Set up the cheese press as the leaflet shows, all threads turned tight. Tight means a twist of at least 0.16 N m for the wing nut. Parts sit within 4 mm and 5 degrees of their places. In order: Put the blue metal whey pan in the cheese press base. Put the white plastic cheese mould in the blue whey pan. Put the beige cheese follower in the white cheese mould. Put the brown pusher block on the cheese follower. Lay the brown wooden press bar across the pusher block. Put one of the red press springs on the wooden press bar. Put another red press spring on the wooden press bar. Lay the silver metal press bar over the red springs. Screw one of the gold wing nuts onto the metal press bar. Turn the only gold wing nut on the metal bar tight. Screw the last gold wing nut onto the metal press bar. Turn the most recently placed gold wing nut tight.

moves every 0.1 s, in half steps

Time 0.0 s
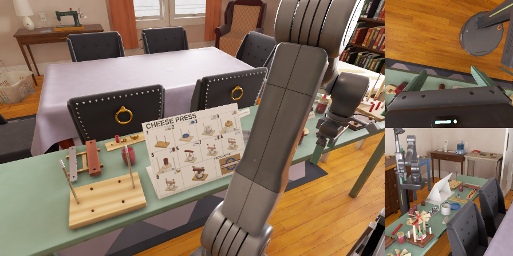C534 R608621391500600500425500434110e547513343

R497498500
B501496496
B505485485
B510471471
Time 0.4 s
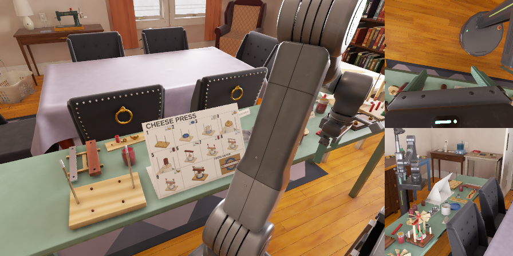C534 R612621392500600500423500437110e549513345

B514458458
B516449450
R501502502 B517444445
B517445445
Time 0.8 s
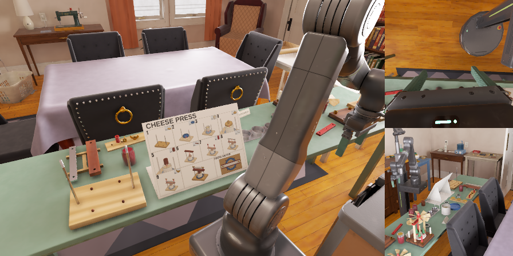C534 R638622399500600500414500449110e566513360

B516450450
B513459459
B509471471
B505486485
